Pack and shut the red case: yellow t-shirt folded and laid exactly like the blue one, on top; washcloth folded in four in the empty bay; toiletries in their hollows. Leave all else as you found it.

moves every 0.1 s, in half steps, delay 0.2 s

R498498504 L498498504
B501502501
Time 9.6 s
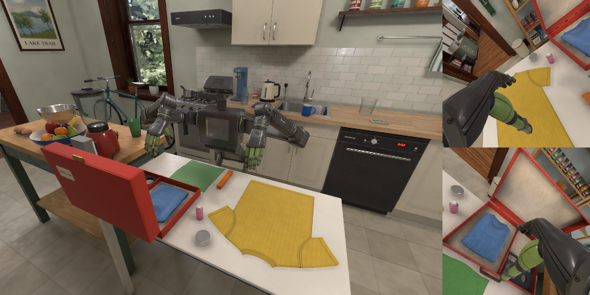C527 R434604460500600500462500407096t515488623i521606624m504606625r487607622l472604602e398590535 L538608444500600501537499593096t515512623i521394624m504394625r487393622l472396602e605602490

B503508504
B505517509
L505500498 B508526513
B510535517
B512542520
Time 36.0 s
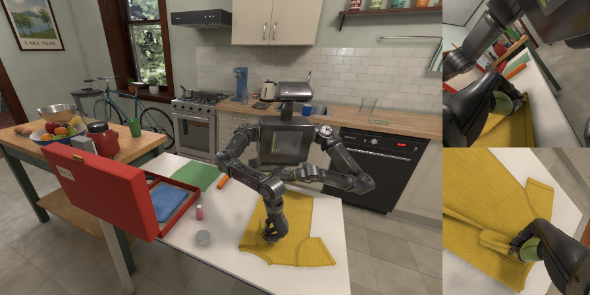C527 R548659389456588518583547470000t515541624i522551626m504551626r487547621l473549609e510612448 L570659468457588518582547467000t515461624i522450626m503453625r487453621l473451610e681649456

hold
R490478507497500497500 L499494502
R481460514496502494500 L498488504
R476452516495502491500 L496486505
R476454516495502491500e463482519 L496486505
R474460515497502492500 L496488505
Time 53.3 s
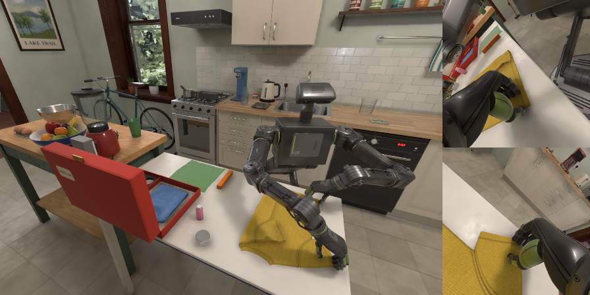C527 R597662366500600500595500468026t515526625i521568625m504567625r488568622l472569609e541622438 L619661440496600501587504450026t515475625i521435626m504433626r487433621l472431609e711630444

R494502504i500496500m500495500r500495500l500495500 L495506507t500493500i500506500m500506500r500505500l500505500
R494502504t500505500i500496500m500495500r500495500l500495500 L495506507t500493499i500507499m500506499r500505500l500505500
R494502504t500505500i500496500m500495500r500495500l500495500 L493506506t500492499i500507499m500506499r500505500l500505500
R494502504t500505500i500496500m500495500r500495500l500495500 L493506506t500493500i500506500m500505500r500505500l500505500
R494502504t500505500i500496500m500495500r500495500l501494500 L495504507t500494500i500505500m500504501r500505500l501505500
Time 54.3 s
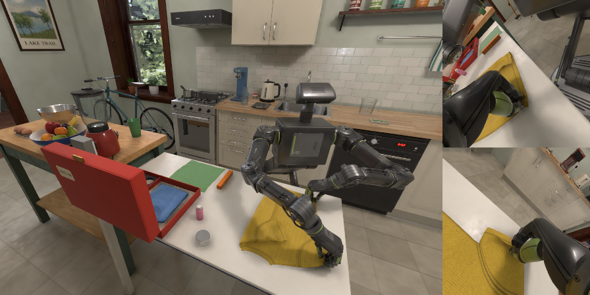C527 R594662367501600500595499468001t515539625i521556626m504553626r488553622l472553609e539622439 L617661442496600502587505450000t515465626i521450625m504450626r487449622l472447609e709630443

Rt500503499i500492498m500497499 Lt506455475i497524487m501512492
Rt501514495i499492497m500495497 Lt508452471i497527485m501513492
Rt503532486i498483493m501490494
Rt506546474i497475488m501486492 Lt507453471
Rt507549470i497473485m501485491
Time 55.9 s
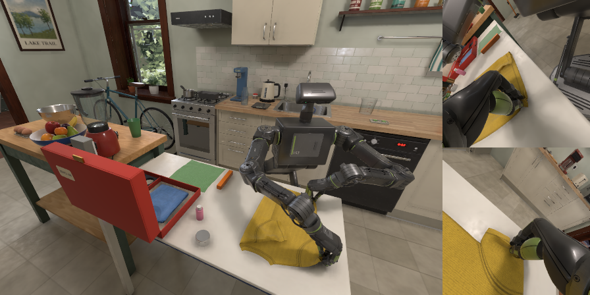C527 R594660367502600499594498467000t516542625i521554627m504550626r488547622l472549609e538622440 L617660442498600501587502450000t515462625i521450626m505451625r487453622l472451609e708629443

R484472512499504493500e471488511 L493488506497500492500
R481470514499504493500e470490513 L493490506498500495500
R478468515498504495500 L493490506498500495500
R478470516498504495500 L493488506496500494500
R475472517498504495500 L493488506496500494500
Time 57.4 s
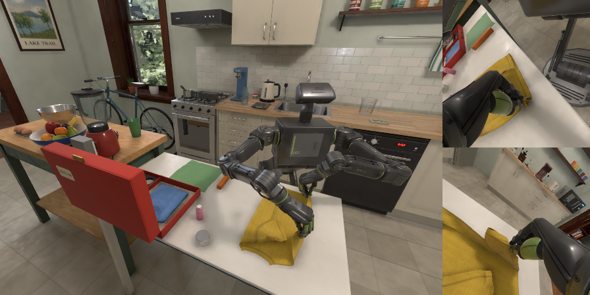C527 R574642378518598493588481457000t516543625i522555627m504550626r488547622l472549609e514620454 L611654445516598493585483451000t515462625i521450626m505452625r487453622l472451609e695619436

R474494519498504495500 L490498509498500495500
R474500519498504495500 L492500508498500495500
R475502517500502496500 L492500508496500494500
R476504516501502494500 L493502506496500494500
R476506516499504493500 L493502506497500492500
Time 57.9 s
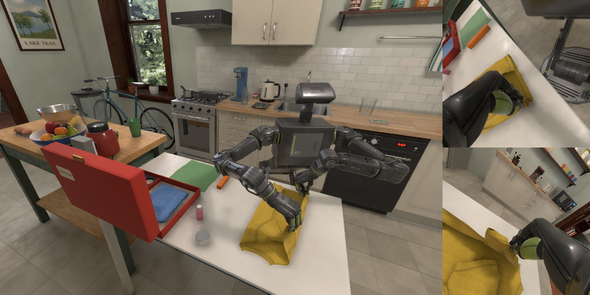C527 R566641383523597491585475454000t516543625i522555627m504550626r488547622l472549609e507622461 L608654447522597491584476451000t515462625i521450626m505452625r487453622l472451609e690615435

R476512516498504495500 L495502507499500493500
R478514516498504495500e480504531 L495504507498500495500
R478514516499504493500e480502531 L495504507496500494500
R478518515500504496500 L495504507496500494500
R478520515500504496500 L493504506496500494500
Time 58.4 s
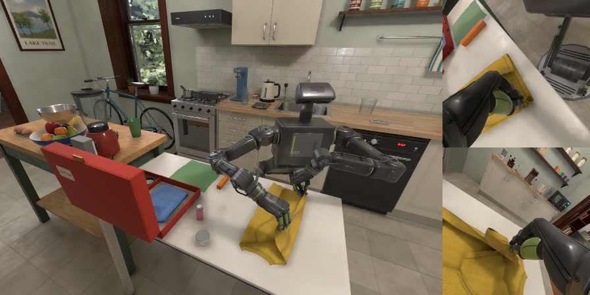C527 R560644387528595489582470451000t516543625i522555627m504550626r488547622l472549609e502624469 L606655448529595489582470452000t515462625i521450626m505452625r487453622l472451609e685613434

R481520514499504493500 L493504506496500494500
R482522512499504493500 L495504507498500495500
R486522511498504495500 L495504507498500495500
R487520510498504495500 L498504505497500492500
R488518508500504496500 L498504504497500492500
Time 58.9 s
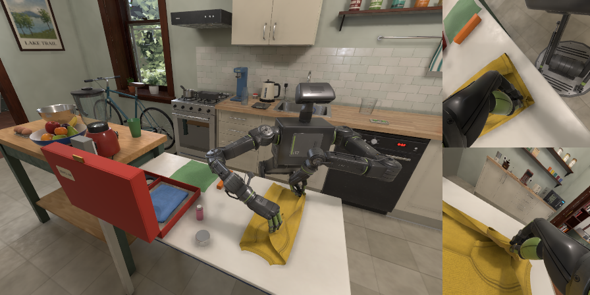C527 R554650390533593487578465449000t516544625i522555627m504550626r488547622l472549609e498626476 L604657449534593486580463453000t515462625i521450626m505452625r487453622l472451609e680612433

R490520509501502494500 L497504503496500494500
R492518508499502493500 L498504504498500495500
R493514506499504493500 L498504505498500495500
R493508506498504495500 L498502504496500494500
R496506505500504496500 L501500503496500494500
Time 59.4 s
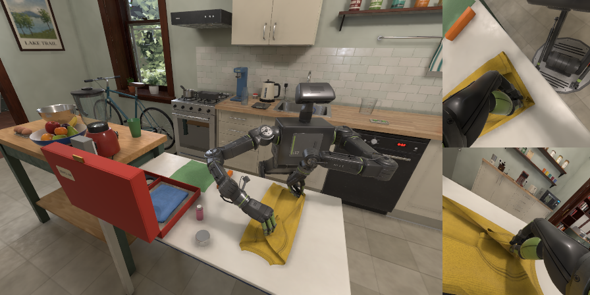C527 R551656391538591485574460447000t516544625i522555627m504550626r488547622l472549609e496628481 L603658450540590484578457454000t515462625i521450626m505452625r487453622l472451609e675611433

R497502503
hold
hold
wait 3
R505496502
hold
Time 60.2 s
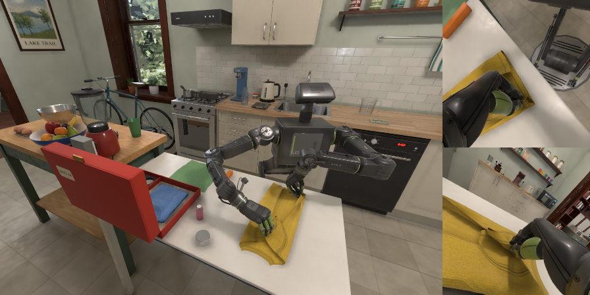C527 R550657392540590484572458445000t516544625i522555627m504550626r488547622l472549609e495629483 L603659450543588482576454455000t515462625i521450626m505452625r487453622l472451609e673610433

hold
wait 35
R498498504 L500498504
R496498505 L497498507
R493496506 L494498508
R494496504 L492498508
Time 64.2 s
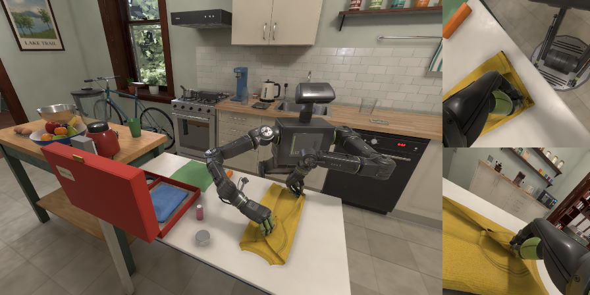C527 R550657392540590484572458445000t516544625i522555627m504550626r488547622l472549609e495629483 L603659450543588482576454455000t515462625i521450626m505452625r487453622l472451609e673610433

R494498504 L495498507
R496498505 L495498507
R495498507 L494498508
R495498507 L494498508
R495496507 L495496507e489488500
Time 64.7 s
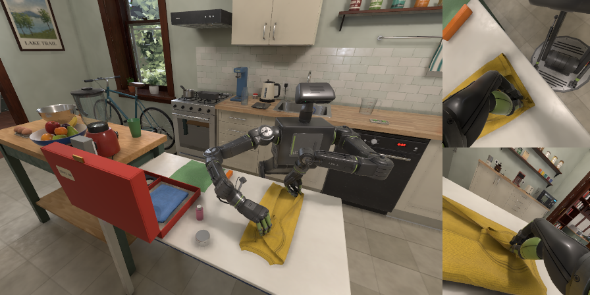C527 R548657393540590484572458445000t516544625i522555627m504550626r488547622l472549609e495628484 L601659451543588482576454455000t515462625i521450626m505452625r487453622l472451609e670610433

R496496505 L495496507e488482501
L498498505e496488500
R499498502 L501500503500500500500
hold
hold
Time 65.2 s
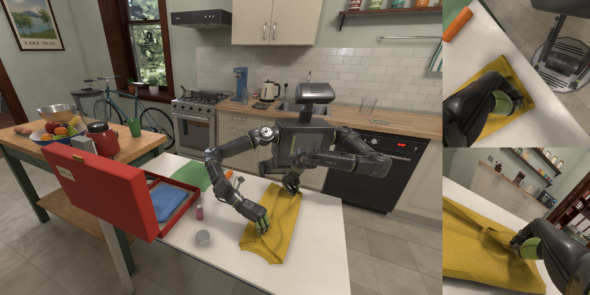C527 R546657394540590484572458445000t516544625i522555627m504550626r488547622l472549609e494628485 L599658453543588482576454455000t515462625i521450626m505452625r487453622l472451609e669607433

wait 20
R501494503 L501496503t507454472
Rt504535480i497479490m501491494r499504500l499504501 L501494503t505463480i498519490m500507495r500495500l499496501
R501494503t501508494i499500498m500507498r499515501l498514501 L501494503t502489494i499499498m499492499r499486501l498486501
R501494503t499482499i499512498m500518499r498526502l500521500 L501494503t500513500i500482500m499481501r499477500l499479501
R501492503t499476500i499516498m500515499r500517500l501520499 L501494503t501519500i500481500m500478500r500483500l501479499
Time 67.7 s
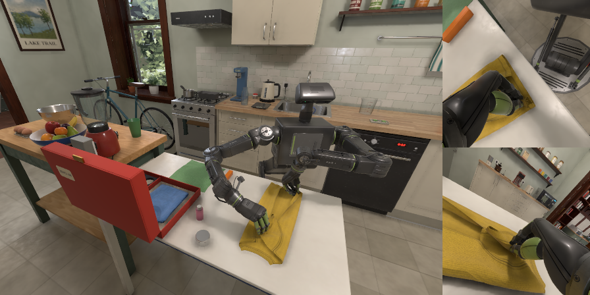C527 R546657394540590484572458445000t516544625i522555627m504551626r487548622l472550610e494628486 L599658453543588482576454455000t515462625i521449626m505451625r487452622l472450609e668607433

R501492503t499474501i499517499m500516500r502509498l501511499 L499494502t501522501i500481499m500483500r501491499l502488499
R501494503t500488500i500508500m500508500r502504498l501506499 L499494502t500510500i500491500m500493500r501494500l501495499
R501494503t500497500 L501494503t500502500i500498500
R501494503r500502500 L501494503r500497500l500499500
R501492503 L501494503
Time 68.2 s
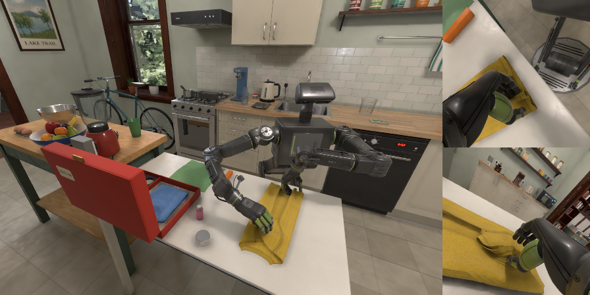C527 R546656394540590484572458445038t515520624i521574625m504572625r488571621l472573609e494627486 L599657453543588482576454455038t515480624i521427625m504427625r487430622l472426609e668606433

R501488503502498505500t500501500 L500490504502500505500
R500484504503498512500 L498484504506500511500
R500482504504496515500 L499482502506500516500
R500480504504496515500 L501482503504500515500
R501480503504498515500 L500482504505500513500
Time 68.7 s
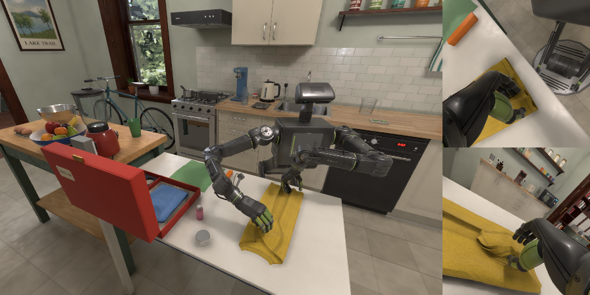C527 R545654394537592485574462445037t515521624i521573625m504573625r488573621l473575609e494626485 L598655454540590484578458454037t515479624i521428625m504427625r487427622l472425609e669607433

R501482503504496515500 L501482503506500516500
R508482501508492521500 L504480500510500522500
R518482499510490528500 L510480498511500529500
R523480497511490531500 L513482495512500532500
R523480497511488531500 L513484495512500532500
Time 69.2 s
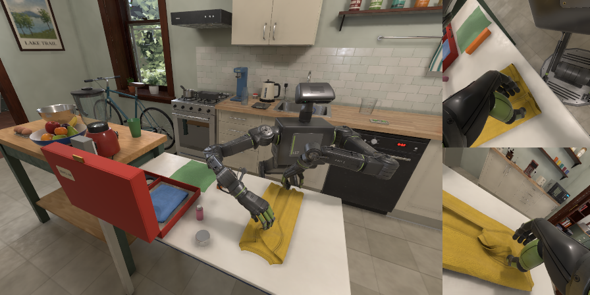C527 R544650395523597492581477447037t515521624i521573625m504573625r488573621l473575609e495623480 L597651454525596490583473451037t515479624i521428625m504428625r487427622l472425609e677610433

R520482498511488529500e528478447 L512484497514500532500
R520484498513488530500e529470449 L512482497514500532500
R522482499512488532500e533474449 L512482497512500532500
R522482499510490528500 L511486496511500529500
R513488499505494518500 L507492499507498518500
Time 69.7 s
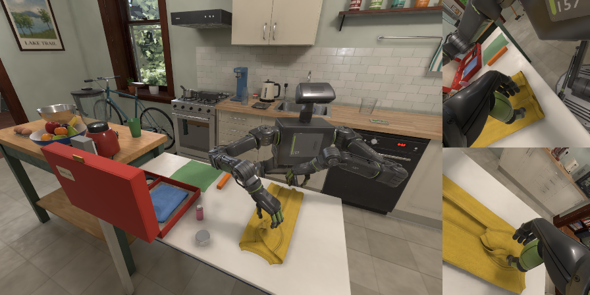C527 R549646394495600504589506455037t515521624i521573625m504573625r488573621l473575609e502617466 L599646453495600502587506450037t515479624i521428625m504428625r487427622l472425609e692622436

hold
L501498503500500500500
hold
R503500503
R504508506
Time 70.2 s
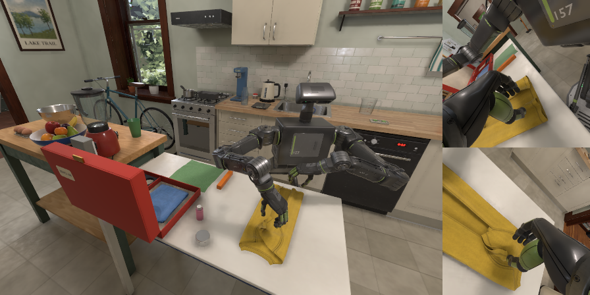C527 R551643394481598508589521460037t515521624i521573625m504573625r488573621l473575609e507615460 L600645453480598507585521451037t515479624i521428625m504428625r487427622l472425609e698628439

R502518510
R501524513 L501498503
R501524513
R501524513
R501524513
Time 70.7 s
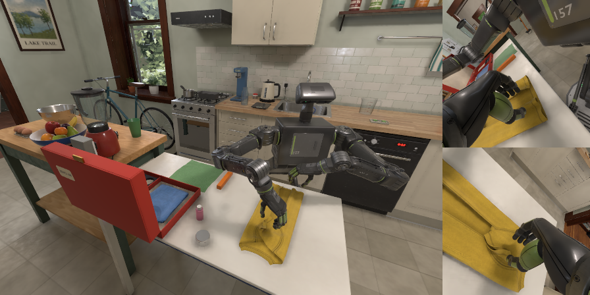C527 R551647396481598508590521460037t515521624i521573625m504573625r488573621l473575609e505616462 L600645453481598507585520451037t515479624i521428625m504428625r487427622l472425609e698627439

R503524514
R501522513
R495514511
R490506509
R488500508
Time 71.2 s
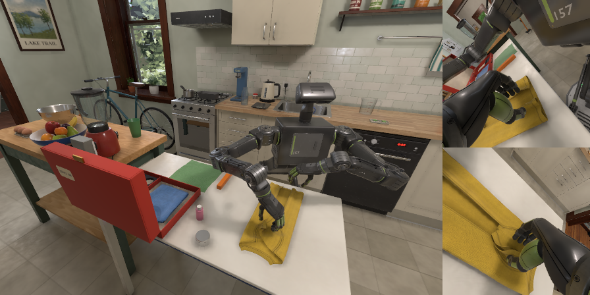C527 R551654399481598508590521460037t515521624i521573625m504573625r488573621l473575609e503619466 L600645453481598507585520451037t515479624i521428625m504428625r487427622l472425609e698627439

R488498508
R487498510
R487500510
R488500508
R490500509
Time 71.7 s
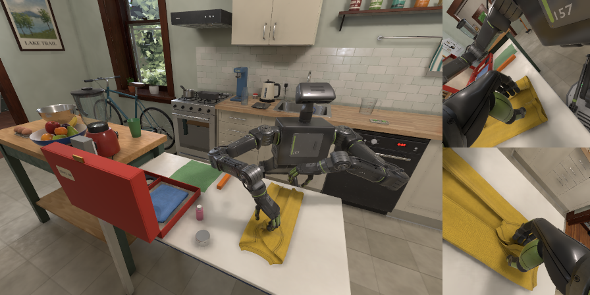C527 R547655401481598507590520460037t515521624i521573625m504573625r488573621l473575609e501620468 L600645453481598507585520451037t515479624i521428625m504428625r487427622l472425609e698627439

R489500510
R487498510
R485498509
R485498509
R487498510
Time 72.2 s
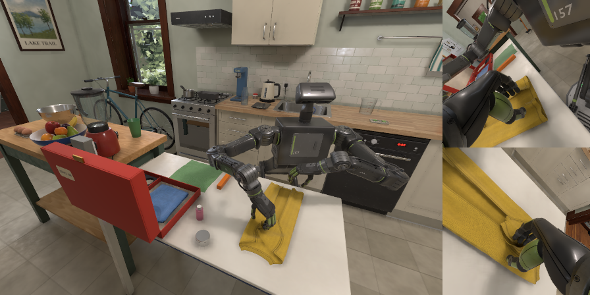C527 R543656403481598508590520461037t515521624i521573625m504573625r488573621l473575609e499619472 L600645453481598507585520451037t515479624i521428625m504428625r487427622l472425609e698627439

R487498510
R485500509
R487500510
R487498510
R485498509
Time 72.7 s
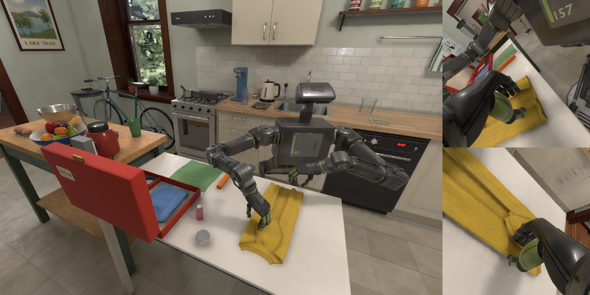C527 R539656405481598508590520461037t515521624i521573625m504573625r488573621l473575609e497619475 L600645453481598507585520451037t515479624i521428625m504428625r487427622l472425609e698627439

R485498509
R487496510
R491484511497506497500 L502496501501492498500
R496470514494510493500 L504496500500482496500
R498462514495512491500 L505496498499478493500
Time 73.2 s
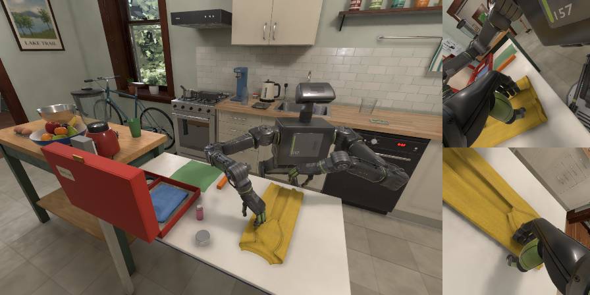C527 R535656407481598508590520461037t515521624i521573625m504573625r488573621l473575609e495618478 L600645453481598507585520451037t515479624i521428625m504428625r487427622l472425609e698627439

R496462514495512491500 L505496498499478493500
R496464514495512491500 L505496498501478494500
R500466515495514491500 L505496498501478494500
R513476525495520491500 L505496498499480493500e508474497
R526486535496528494500 L505496498499480493500
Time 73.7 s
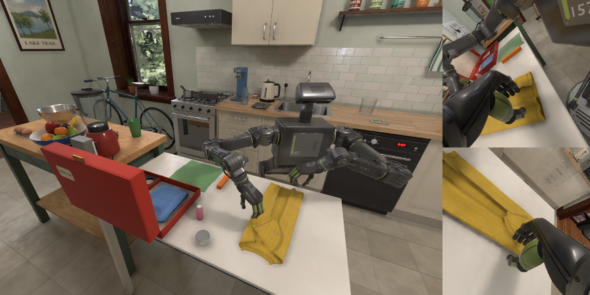C527 R533648410489599504586512450037t515521624i521573625m504573625r488573621l473575609e492616485 L601644452485599504594515468037t515479624i521428625m504428625r487427622l472425609e701624439

R533490540497532497500 L505496498501478494500
R535490539497532497500 L506498496501478494500
R533492539497532497500 L506498496499478493500
R533492539498532495500 L503496497499478493500
R533492539498532495500 L503496499499478493500
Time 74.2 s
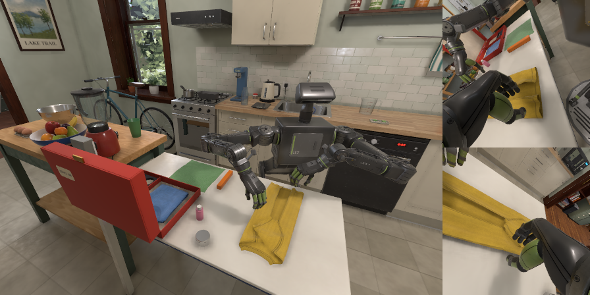C527 R540644418495600502571505430037t515521624i521573625m504573625r488573621l473575609e488612496 L602644450491600502599509488037t515479624i521428625m504428625r487427622l472425609e702618438

R533492539498532495500 L505496498501480494500
R533490539497532497500 L505496498501480494500
R530492535499530497500 L505496498499480493500
R519494521499520497500 L503498499500488496500
R508496508
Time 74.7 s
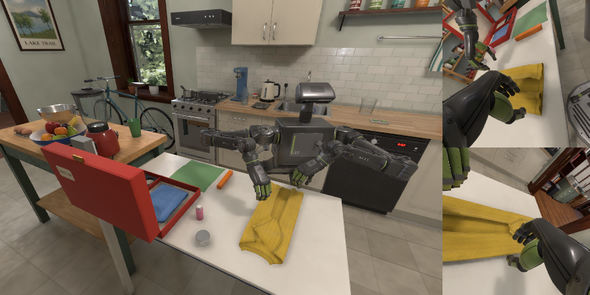C527 R548642428499600500547500412037t515521624i521573625m504573625r488573621l473575609e487608504 L603643449498600500600502509037t515479624i521428625m504428625r487427622l472425609e701613437

hold
hold
hold
L504498502
R504498500 L504498502500498500500
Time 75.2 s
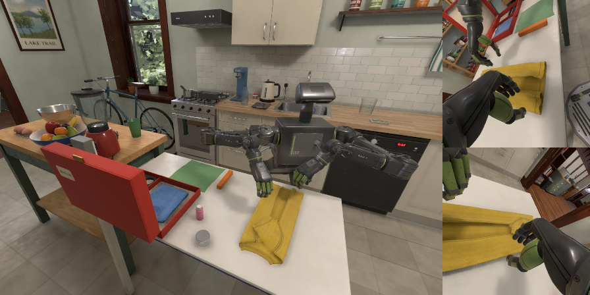C527 R550642431500600499539499408037t515521624i521573625m504573625r488573621l473575609e487608505 L603643449500600500599500514037t515479624i521428625m504428625r487427622l472425609e700612437

R505498498502498501500 L504498500 B499500498
R507498494 L505498498 B499501496
R508498492500498500500 L506498496500498500500 B498501494
R508498491498496499500 L507498494500496500500 B498501492
R510498487500496500500 L510498493 B497501491
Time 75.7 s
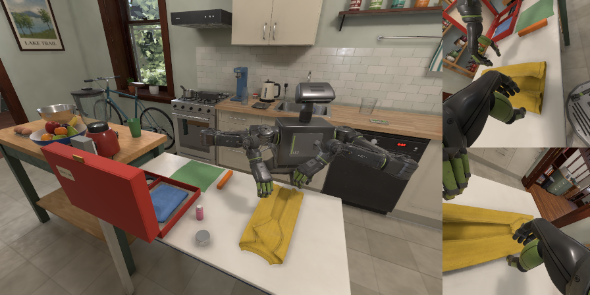C527 R551642431500600500539500408037t515521624i521573625m504573625r488573621l473575609e487609504 L603643449500600500599500514037t515479624i521428625m504428625r487427622l472425609e700612437

R511498485500496500500 L510498493499496502500 B497501489
R516496483500496500500 L510498491499494502500 B497501488
R517496481499494502500 L513498490500494500500 B496502486
R516498479499494502500e505504467 L514498489500494500500 B495502485
R519498478500494500500 L516498489500494500500 B495502484
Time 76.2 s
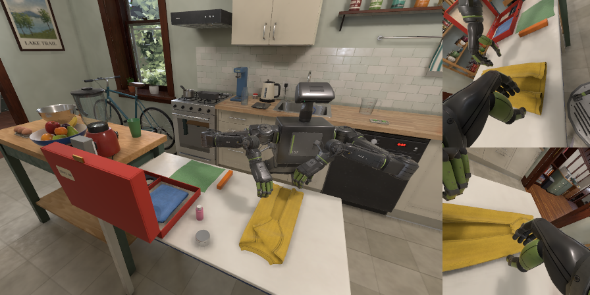C527 R551642431500600500539500408037t515521624i521573625m504573625r488573621l473575609e488611505 L603643449500600500599500515037t515479624i521428625m504428625r487427622l472425609e700612436

R519496476498494499500 L516498488498494499500 B495502483
R520498474500492500500 L515500485498494499500 B495503481
R521498472500492500500 L515498485500492500500 B495503480
R524498469500492500500 L518498484500492500500 B494503479
R524498469500492500500 L520498485500492500500 B494502479
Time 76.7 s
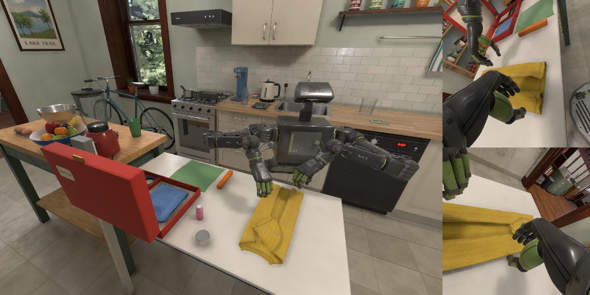C527 R550642431500600500540500408037t515521624i521573625m504573625r488573621l473575609e490613506 L603643449500600500599500514037t515479624i521428625m504428625r487427622l472425609e700612435

R524496469497492501500 L520498485500490500500 B493502478
R523496467497492501500 L518498484500490500500 B493503477
R526496466500490500500 L521500483500492500500 B493503476
R528496466500490500500 L523498482500492500500 B493503476
R527498464500490500500 L521498481500490500500 B493503476
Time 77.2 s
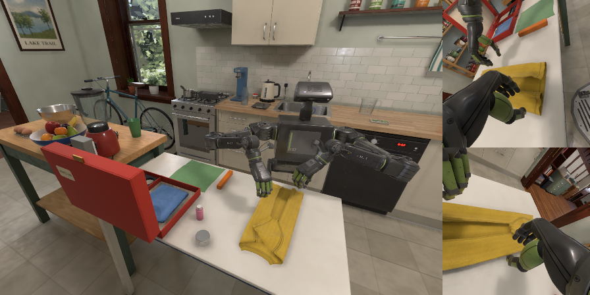C527 R550642431500600500539500408037t515521624i521573625m504573625r488573621l473575609e493616508 L603643449500600500599500514037t515479624i521428625m504428625r487427622l472425609e699612434

R526498466500492500500 L519498482500490500500 B493504476
R526498466498492499500 L521498483500490500500 B493503476
R527496464497490501500 L521498483500490500500 B493503475
R527496464499490502500 L521498483500490500500e521494507 B493503475
R526498466500492500500 L519498482500492500500e528492506 B493503476
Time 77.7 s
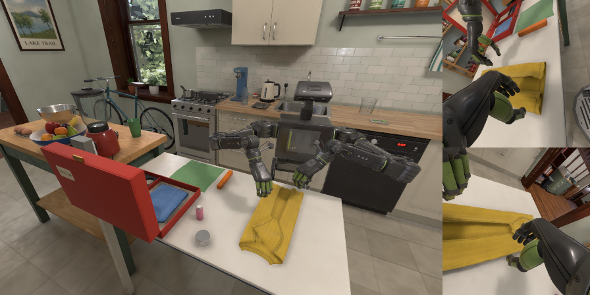C527 R550642431500600500539500408037t515521624i521573625m504573625r488573621l473575609e498618511 L603643449500600500599500514037t515479624i521428625m504428625r487427622l472425609e698613432

R526498466500492500500 L521498483500492500500e524498506 B493503477
R525498467500490500500 L519498482500490500500e519500506 B494503477
R524496469497490501500 L519498482498490499500 B494503477
R523498468497492501500 L518500484498492499500 B494503478
R522498470500492500500 L517500486500492500500 B494503479
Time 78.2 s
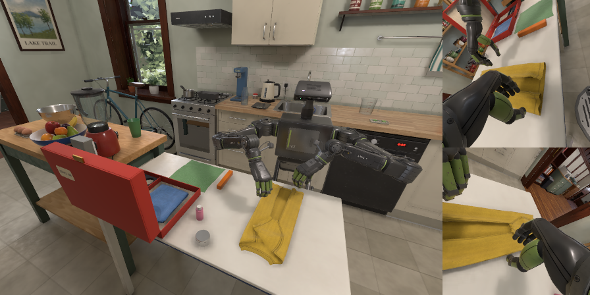C527 R550642432500600500539500408037t515521624i521573625m504573625r488573621l473575609e504619514 L603643449500600500599500514037t515479624i521428625m504428625r487427622l472425609e698612430

R521496472500492500500 L517496486499492502500 B494503480
R521498472500494500500 L515498485500494500500 B494502481
R520498474498494499500 L515498487500494500500 B495502483
R517496477498494499500 L513498490500494500500 B495502484
R514498478500494500500 L511498490500494500500 B496502485
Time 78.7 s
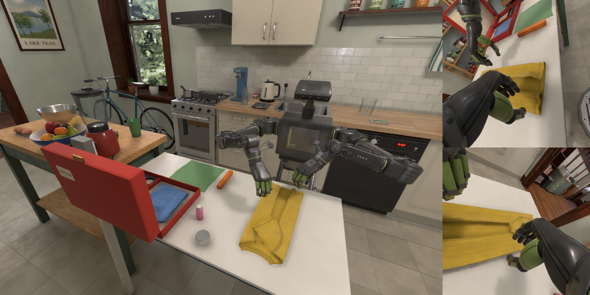C527 R550642432500600500538501408037t515521624i521573625m504573625r488573621l473575609e509619517 L603643449500600500599500513037t515479624i521428625m504428625r487427622l472425609e697612429

R515498480500494500500 L511498490500494500500 B496502486
R514498484 L510498491500494500500 B496502487
R513498486499496502500 L510498493500496500500 B497501488
R509496489499496502500 L509498495500496500500 B498501490
R507498490500496500500 L504500495 B498501493
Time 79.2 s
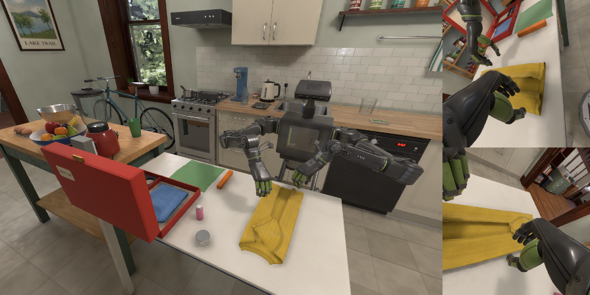C527 R550642432500600500538500407037t515521624i521573625m504573625r488573621l473575609e513619520 L603643449500600500599500513037t515479624i521428625m504428625r487427622l472425609e697612428

R506498492 L504498495500498500500 B498501494
R507498494 L505498498 B498500495
hold
R502498501
hold
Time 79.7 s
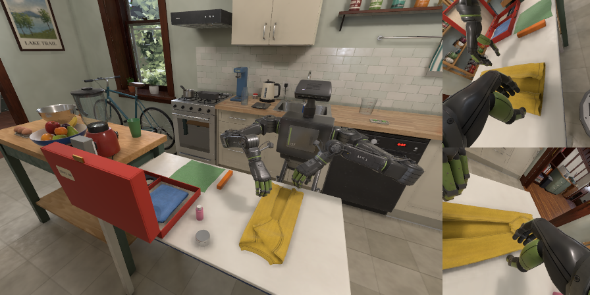C527 R549642432500600500538500407037t515521624i521573625m504573625r488573621l473575609e515618521 L603643449500600500599500513037t515479624i521428625m504428625r487427622l472425609e697612428

L500498500
hold
hold
hold
R518504523500508500500t500499500r500501500l500501500 L499502502500492500500t500501500i500499500m500499500r500499500l500499500
R536510546500514500500 L499506502500484500500
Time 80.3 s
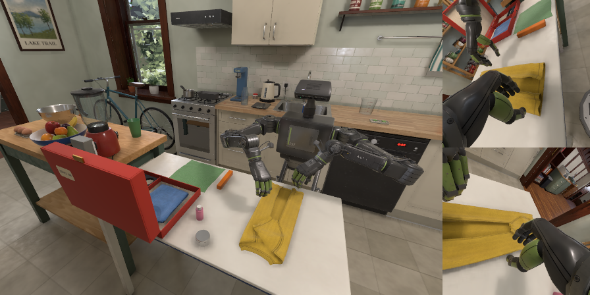C527 R550642432500600500538500407037t515521624i521573625m504573625r488573621l473575609e516618521 L602643449500600500599500513037t515479624i521428625m504428625r487427622l472425609e697612428

R545512557500516500500 L498508504500482500500
R543510556500518500500 L498508504500482500500
R542512553501518498500 L498508504500482500500
R542514553501518498500 L498506504500482500500
R542514553500516500500 L499506502500482500500
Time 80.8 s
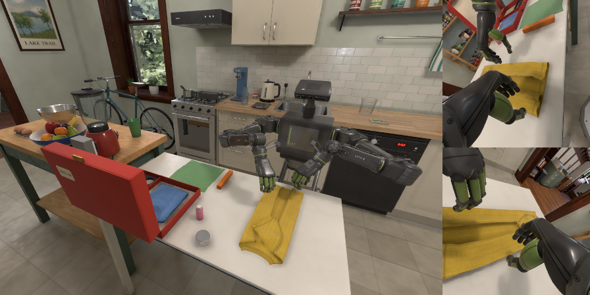C527 R558644443499600500526500404037t515520624i521573625m504573625r488574621l472576609e513621526 L602645450500600500597500525038t515480624i521427625m504427625r487426622l472424609e695613427

R544512554502516501500 L499508502500482500500
R544512554503518499500 L498508504500482500500
R541512551501516498500 L498508504498482499500
R527514538500510500500 L499512502
R516516524 L501518503
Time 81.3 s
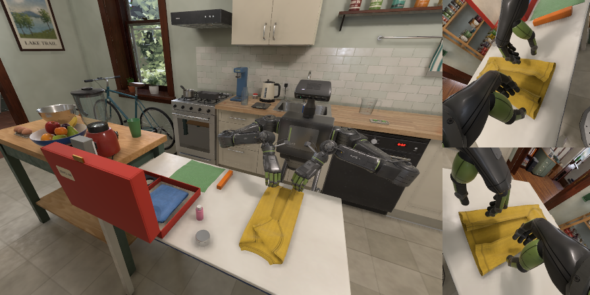C527 R569648457500600500510500400037t515520624i521573625m504573625r488574621l472576609e512623529 L602648450500600500591500541038t515480624i521427625m504427625r487426622l472424609e692614427

R509518515 L502520501500500500500
R508518512 L501518503
R509518515e496504509 L501518503
R509518515 L501516503
R505510509 L502508501
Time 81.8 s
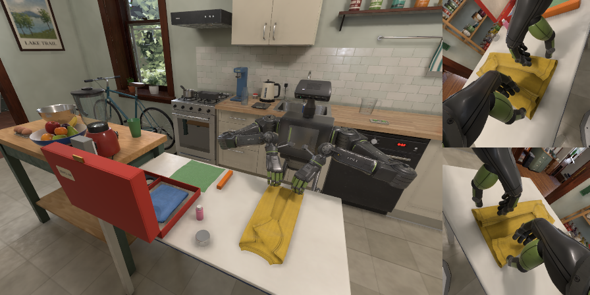C527 R574653463500600500505500400038t515520624i521573625m504573625r488574621l472576609e512626530 L601652450500600500589500546038t515480624i521427625m504427625r487426622l472424609e691616427

L502502501
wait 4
R499498502 L499498502
hold
L499498502
hold
